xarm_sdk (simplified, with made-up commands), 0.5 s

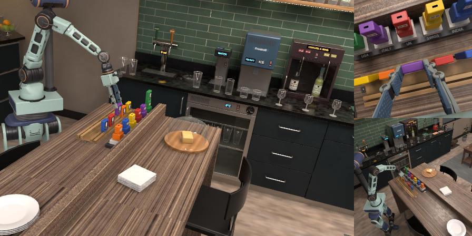R 383 390 127, 27 22 -94, 63 -78 0, 49. Base. Camera 2030 -442 842, -73 57 -39, 57 81 12
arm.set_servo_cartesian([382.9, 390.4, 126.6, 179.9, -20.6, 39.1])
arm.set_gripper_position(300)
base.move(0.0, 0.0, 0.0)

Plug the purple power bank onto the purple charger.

arm.set_servo_cartesian([400.6, 454.6, 202.7, 179.9, -20.5, 39.1])
arm.set_gripper_position(244)
base.move(0.0, 0.1, 0.0)
